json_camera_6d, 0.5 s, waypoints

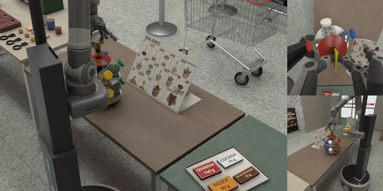R -254 -276 2342, 7 76 65, 69 -50 52, 0, tips 0 -12 175, 30 95 176, 0 10 177, -30 108 170. Base. Camera 1493, -1 -82 -58
{"arm": {"position": [-0.254, -0.276, 2.342], "rotation": [-0.717, -0.413, 0.562, 0.694, -0.501, 0.517], "gripper": 0.000, "thumb": [0.000, -0.012, 0.175], "index": [0.030, 0.095, 0.176], "middle": [0.000, 0.010, 0.177], "ring": [-0.030, 0.108, 0.170]}, "base": [0.000, 0.000, 0.000]}

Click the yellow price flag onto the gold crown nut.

{"arm": {"position": [-0.253, -0.267, 2.349], "rotation": [-0.717, -0.413, 0.562, 0.694, -0.503, 0.516], "gripper": 0.000, "thumb": [0.000, 0.015, 0.159], "index": [0.030, 0.094, 0.176], "middle": [0.000, -0.032, 0.149], "ring": [-0.030, 0.108, 0.170]}, "base": [0.000, 0.000, 0.000]}
